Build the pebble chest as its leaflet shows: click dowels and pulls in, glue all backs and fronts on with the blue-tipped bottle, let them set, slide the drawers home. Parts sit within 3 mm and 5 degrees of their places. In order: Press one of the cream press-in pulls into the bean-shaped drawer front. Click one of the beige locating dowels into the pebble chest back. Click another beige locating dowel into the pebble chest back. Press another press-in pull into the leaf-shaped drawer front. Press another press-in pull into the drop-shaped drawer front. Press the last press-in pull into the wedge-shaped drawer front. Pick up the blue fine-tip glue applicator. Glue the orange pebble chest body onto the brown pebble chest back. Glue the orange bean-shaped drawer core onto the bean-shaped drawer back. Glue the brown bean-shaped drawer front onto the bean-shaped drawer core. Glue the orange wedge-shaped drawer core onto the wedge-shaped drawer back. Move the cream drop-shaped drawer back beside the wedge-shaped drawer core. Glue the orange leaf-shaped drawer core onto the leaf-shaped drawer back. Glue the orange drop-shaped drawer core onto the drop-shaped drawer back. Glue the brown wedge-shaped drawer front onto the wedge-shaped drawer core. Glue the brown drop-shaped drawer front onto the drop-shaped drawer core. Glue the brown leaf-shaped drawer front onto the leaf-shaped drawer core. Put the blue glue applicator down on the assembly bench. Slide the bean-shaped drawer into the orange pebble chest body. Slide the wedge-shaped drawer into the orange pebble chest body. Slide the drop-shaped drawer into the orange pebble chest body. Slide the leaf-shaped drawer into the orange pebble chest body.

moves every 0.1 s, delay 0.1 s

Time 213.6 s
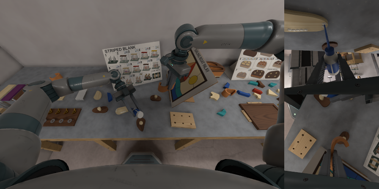C553 R535606343500600500461500592007e616533319 L489633314552550431580500560037e380589321 E500552

hold
hold
hold
hold
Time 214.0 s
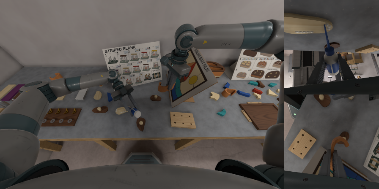C553 R535606343500600500461500592007e617533319 L486633315552550431580500560037e378588320 E500552

R491503497 L499487499
R479507494 L496475501501500501500
R462514490 L480469512507500505500
R448520487 L461472525513500510500
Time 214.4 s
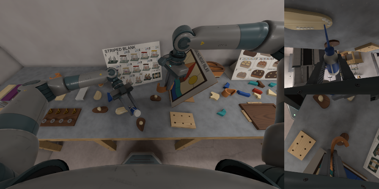C553 R531607342500600500461500592007e615533321 L486629315552551431580500560037e377587320 E500552

R437524484 L441483538519500515500
R431527483500499500500e434512533 L428493545523500518500
R428528482 L422501549526501520500
R428528482 L420503551527501521500
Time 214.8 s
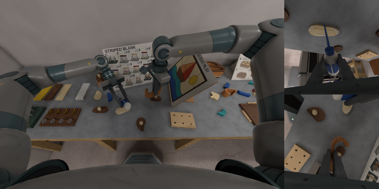C553 R512615338501600500460500592007e599536330 L468624327543571444580500560037e370574318 E500552

R430528482 L419504553527501522500e477462485
R434526483 L419503554527500522500
R442523485 L420502554527500521500
R452519487 L422501552526500521500
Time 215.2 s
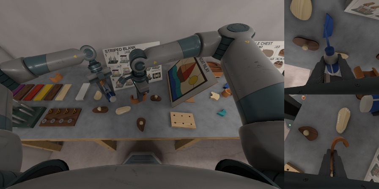C553 R491624334501600500460501592007e576541339 L443626344524591468580500560037e362562313 E500552

R464514490 L430500546524500519500
R476509492 L441499540521500516500
R487505495 L455499530516500513500
L469499521511500509500
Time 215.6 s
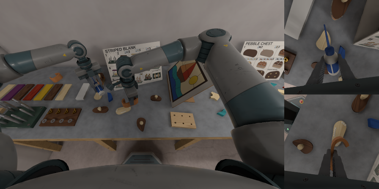C553 R479629331500600500460500592007e562546341 L422626359506599492580500560037e356556307 E500552

L483499512
L492499505503500503500
L498499501
hold
